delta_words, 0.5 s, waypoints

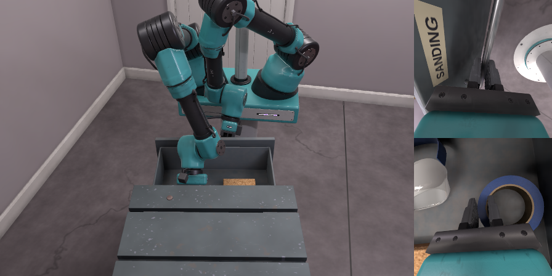R -78 963 829, -4 73 -68, -100 -1 5, 21. L 36 935 1083, -22 86 -45, 2 47 88, 12. Camera 992, -2 63 77, 100 3 0

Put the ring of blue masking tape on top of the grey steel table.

R right 1 up 18 away 3 tipaway 0 close 21 L down 1 tipaway 0 close 12
